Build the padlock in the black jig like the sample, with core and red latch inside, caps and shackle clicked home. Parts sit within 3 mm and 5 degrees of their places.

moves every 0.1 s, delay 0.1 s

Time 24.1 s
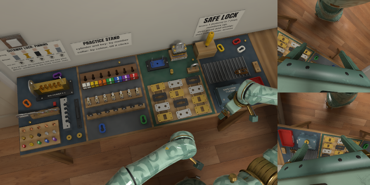C568 R597765333500600499418500443110e666727318 L532756285500600499418499443110e473693243

hold
R500497499 L501497499e502494497
R501490499e500495500 L501490499e506483493
R502481498501500500500e500489500 L501481498e509473490
R502475498e500482499 L501474498501500500500e509469489
R501471499e499478499 L500471498e509469489
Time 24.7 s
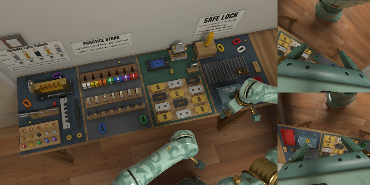C568 R598757332500600500418500443110e666723318 L532748284500600500418499443110e476683239

R500472500e498478499 L500472499e508472491
R499476500e499479499 L500476501e507475493
R499478500e499479499 L500478501e506477495
R500482500e499481499 L499483500e504480497
R500489501e500487499 L499489500e503485499
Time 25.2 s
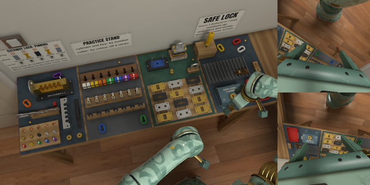C568 R597745332500600500418500443110e665711318 L532736284500600500418500443110e479669235

Re499496500 L499497500499500500500e502494501
R500500501499500500500
hold
L500498500
hold
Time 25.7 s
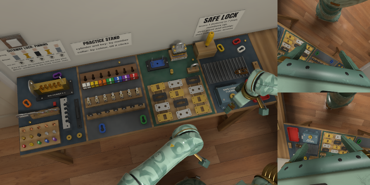C568 R597744333500600499418499443110e665710318 L532735285500600499418499443110e480668236

hold
B502501498
B505502496
B508504493
B511505491
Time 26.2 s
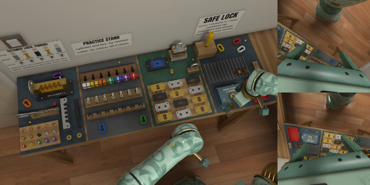C568 R597744333500600499417499444110e665710318 L531735286500600499417499444110e478668238

B513506489
B515507487
B518508485
B520508484
B522509482
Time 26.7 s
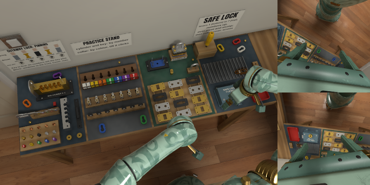C568 R595744337500600499415499448110e662710318 L527735293500600499414499448110e472668248

B524510480
B526511478
B527512477
B528513477
B529513476
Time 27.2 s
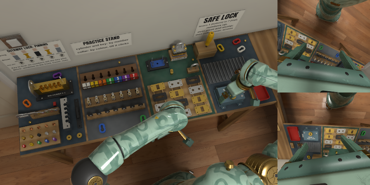C568 R593744344500600499411499455110e658710319 L521735305499600499410499456110e463668264

B530512475
B530512475
B530513475
B530513475
B530513475
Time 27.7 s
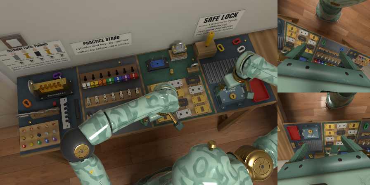C568 R591744351500600499407499464110e653710321 L516735320499600499407499464110e454668284

B529513476
B528512476
B527511477
B526511479
B524511480
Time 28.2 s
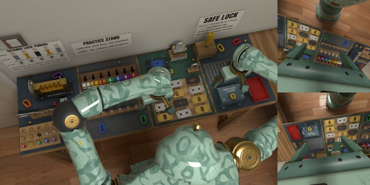C568 R589744358499600499404499472110e649710323 L512735334499600499404499472110e447668304

B522510482
B520509483
B518508485
B515507487
B513505489
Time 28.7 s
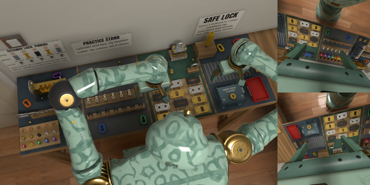C568 R589744364499600499403499478110e646710324 L510735344499600499402499478110e443668317

B511504491
B508504494
B505503496
R499499498
hold
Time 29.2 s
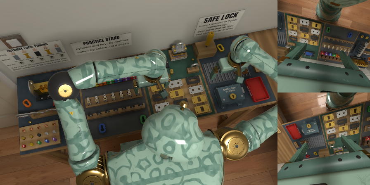C568 R588744365500600499402499480110e645710325 L509735347499600499402499480110e442668322

hold
hold
hold
R489509502 L485501501
R477519504 L469503502
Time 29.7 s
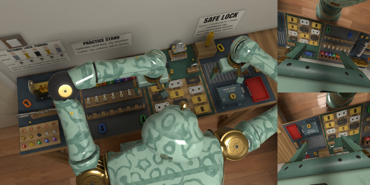C568 R587745365499600499402499480110e645710326 L507735347499600499402499480110e440668322

R466527507 L455505504
R461531508501499500500 L448505505
R461533509 L446505505
R461533508501499500478 L446505505500500500500
R460533508 L446505505
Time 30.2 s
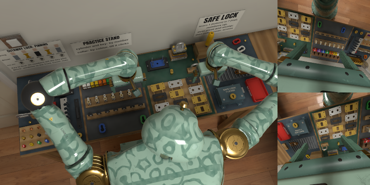C568 R568762369500600499402500479096e634713341 L481738350500600499402500480110e417674315

R459534509 L446506505
R460534509501499501500 L447506505
R461534508 L450505505
R460533508501499500500 L459504504
R460533509 L470502503501500500500
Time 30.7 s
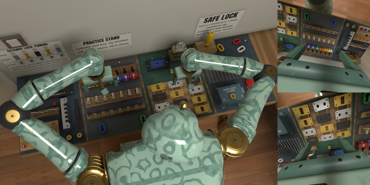C568 R546780374500600499403500477088e616722356 L454741352500600499402500481110e400683304

R461534509 L484501501
R461534509501499501500 L494500500
R461533509
R464532508
R473529506501499500500
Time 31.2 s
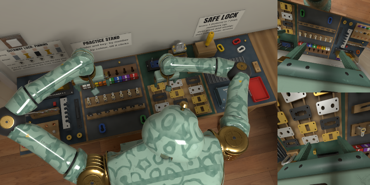C568 R525798378500600500403500476088e596733363 L450741353500600500402500481110e398684302

R484523504
R493513502
hold
R500500500
hold
hold
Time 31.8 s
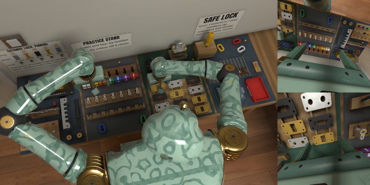C568 R521805379500600500403500476088e591737364 L450741353500600500402500481110e398684302

hold
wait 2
R501506500500501500500
R501513499
R501514499
R500510500
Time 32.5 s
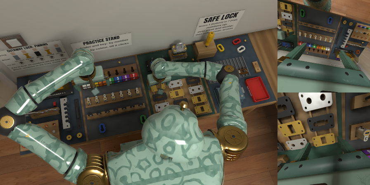C568 R521809379500600500403500476088e591740363 L450741353500600500402500481110e398684302

R500506499
hold
hold
R500499500500500500479
hold
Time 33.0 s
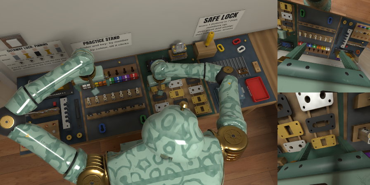C568 R521811379500600500403500476075e591741363 L450741353500600500402500481110e398684302

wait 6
R500498499
hold
hold
hold
R500490501
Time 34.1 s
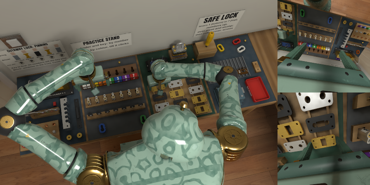C568 R521811379500600500403500476075e591741363 L450741353500600500402500481110e398684302

R500480505
R501474519
R501474533500501500500
R501475543500502500500
R501477547500502500500
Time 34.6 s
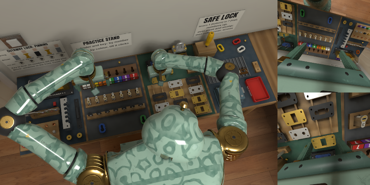C568 R521799392500600500403500478075e588734365 L450741353500600500402500481110e398684302

R502478547
R502479545501501500500
R501482537501501500500
R501487526
R501493514501501500500
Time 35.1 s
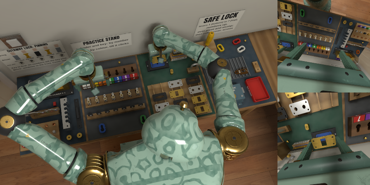C568 R522789413500600499402500479075e578729367 L450741353500600500402500481110e398684302

hold
hold
hold
hold
R500499500
hold
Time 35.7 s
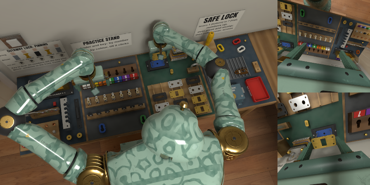C568 R522789414500600500402500480075e577729367 L450741353500600500402500481110e398684302

hold
hold
R499509500
R498518500
R499518500
R500514500
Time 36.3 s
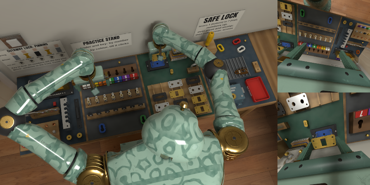C568 R521794415500600500402500480075e575732366 L450741353500600500402500481110e398684302

R500514499
R500517499
R500522500
R500525500
R500522499
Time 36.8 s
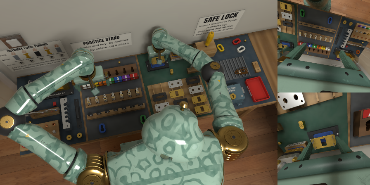C568 R521804415500600500402500480075e573738365 L450741353500600500402500481110e398684302

R500516499
R500508499
hold
hold
R500500500500500500510
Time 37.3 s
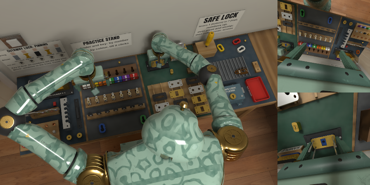C568 R521810415500600500402500480075e572740364 L450741353500600500402500481110e398684302

R500500500500500500509
hold
hold
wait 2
R501486494
R502471488
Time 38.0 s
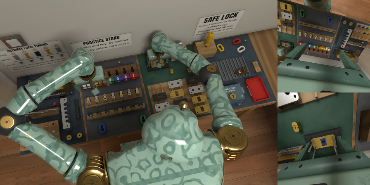C568 R521810415499600500402499480084e572740364 L450741353500600500402500481110e398684302

R503458484 L501499499
R505454480
R511461473
R517474465500500500504
R523494459
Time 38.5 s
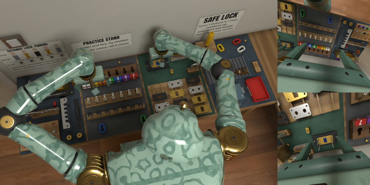C568 R525790403499600501402500480084e590729365 L450741353500600500402500481110e398684302

R527511457499499500500
R528519457
R528521457
R527521458
R526521460499500499500
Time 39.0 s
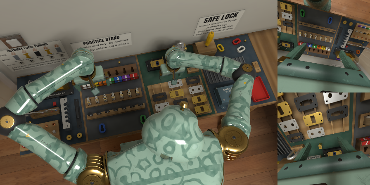C568 R539796381499600501402500479088e610733358 L450741353500600500402500481110e398684302

R519520470
R512518481
R506512490
hold
hold
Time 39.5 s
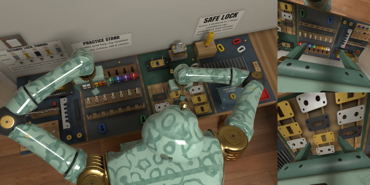C568 R546805370500600500402500479088e616736354 L450741353500600500402500481110e398684302

hold
hold
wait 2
R502507500
R503513500
R502514500
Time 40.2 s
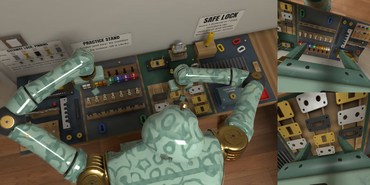C568 R547807370500600500402500479088e616738353 L450741353500600500402500481110e398684302

R501511500
hold
hold
hold
R500500499500500500478
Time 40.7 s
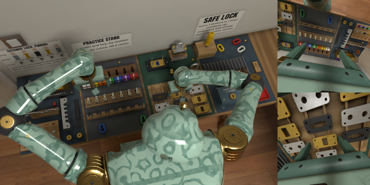C568 R547811370500600500402500479088e616739353 L450741353500600500402500481110e398684302

hold
hold
hold
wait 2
R499489502
R496479506
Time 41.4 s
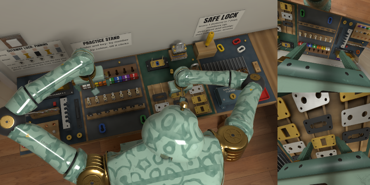C568 R547809370500600500402500479075e616739353 L450741353500600500402500481110e398684302

R488476520
R480478534
R475480543
R473482546
R473483546
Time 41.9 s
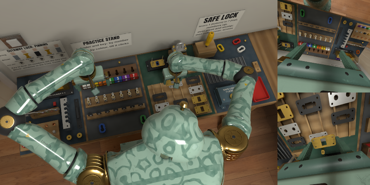C568 R537798388500600499402500479075e603733361 L450741353500600500402500481110e398684302

R473483546
R474483546
R475484544
R479486537501500500500
R485490526
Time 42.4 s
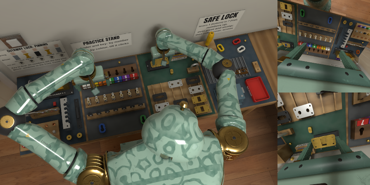C568 R523790411500600499402500479075e580730366 L450741353500600500402500481110e398684302

R492494514
hold
hold
hold
hold
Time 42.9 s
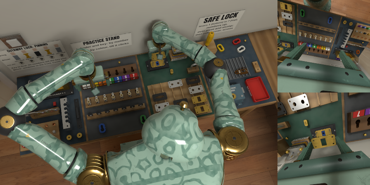C568 R521789415500600500402500479075e575729367 L450741353500600500402500481110e398684302

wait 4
R501508500
R502517499501500500500
R501518499
R501514499
R500512500
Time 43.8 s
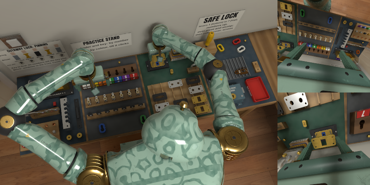C568 R521796415500600501402500479075e575733366 L450741353500600500402500481110e398684302

R500515499
R500521499
R500524500
R500521500
R500515499
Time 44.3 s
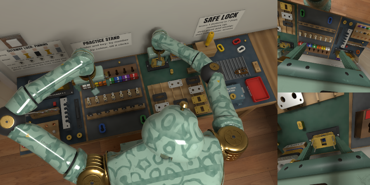C568 R521806415500600501402500479075e573739365 L450741353500600500402500481110e398684302

R500508499
hold
hold
hold
R500500500500500500510
R500500500500500500509
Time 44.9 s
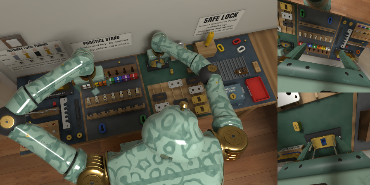C568 R521809414500600501402500479075e572740364 L450741353500600500402500481110e398684302

hold
hold
hold
hold
R501486495
R502471491
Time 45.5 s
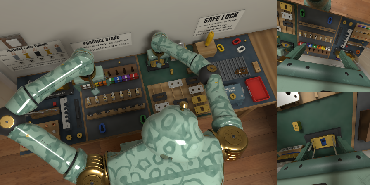C568 R521807414500600501402500479084e574739365 L450741353500600500402500481110e398684302

R503458487
R503453485
R505451483
R509454480
R520471473
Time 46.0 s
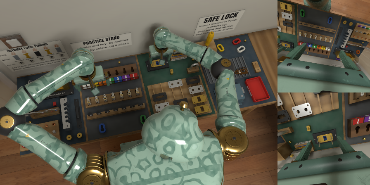C568 R523786407500600501402500479084e583730366 L450741353500600500402500481110e398684302

R530491467
R537507466
R538515467499500500504
R538518467
R539519467
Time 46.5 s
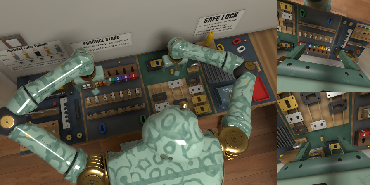C568 R542786389500600501402500479088e609727359 L450741353500600500402500481110e398684302

R539519467
R539519467499500500500
R538518467
R538518467
R537518468
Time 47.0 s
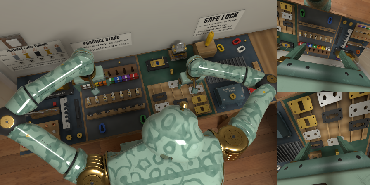C568 R563796372500600501402500479088e630731344 L450741353500600500402500481110e398684302

R535518470499500499500
R526518477
R516517485
R507511493
hold
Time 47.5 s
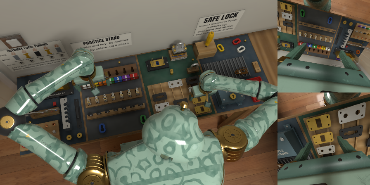C568 R575805362500600500402500479088e639732333 L450741353500600500402500481110e398684302

R500500500
hold
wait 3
R501506500
R501512501500501500500
R501513501
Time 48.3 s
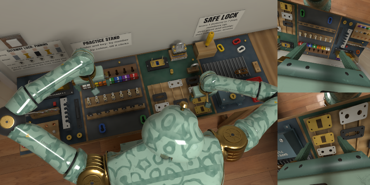C568 R575806362500600500402500479088e639732333 L450741353500600500402500481110e398684302

R500511500
hold
R500501499
hold
R500500499500500500478
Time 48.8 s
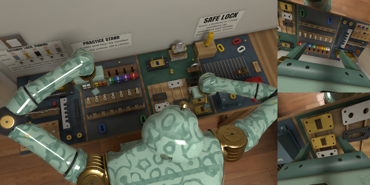C568 R575811362500600500402500480088e638734334 L450741353500600500402500481110e398684302

hold
hold
hold
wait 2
R499490502
R495480505
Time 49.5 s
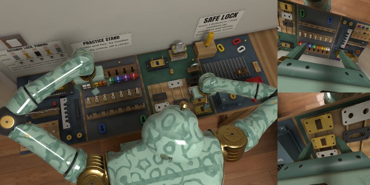C568 R575809362500600500402500480075e638734334 L450741353500600500402500481110e398684302

R483478516
R471482528
R464485536
R461487538
R461488538e462498532
